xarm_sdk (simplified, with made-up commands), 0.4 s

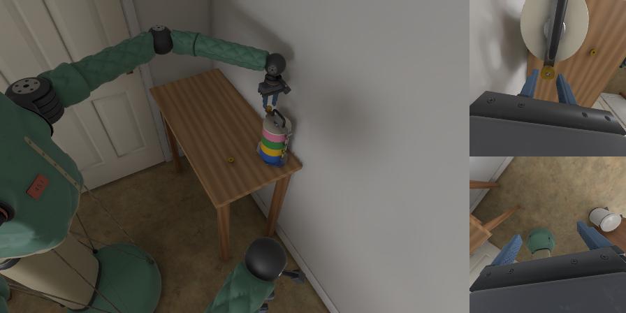R 760 -308 326, 0 0 -100, 0 -100 0, 110. L 910 482 272, 0 0 -100, -93 -37 0, 37. Base. Camera 672 -508 1129, 5 63 -78, 100 -6 2
right.set_servo_cartesian([760.3, -307.9, 325.8, 179.9, 0.1, 0.0])
right.set_gripper_position(850)
left.set_servo_cartesian([909.6, 481.9, 271.5, -179.8, -0.1, -68.4])
left.set_gripper_position(282)
base.move(0.0, 0.0, 0.0)

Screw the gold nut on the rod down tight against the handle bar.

right.set_servo_cartesian([760.5, -307.6, 325.7, 180.0, 0.1, 0.0])
left.set_servo_cartesian([909.8, 481.9, 271.1, -179.8, 0.0, -19.4])
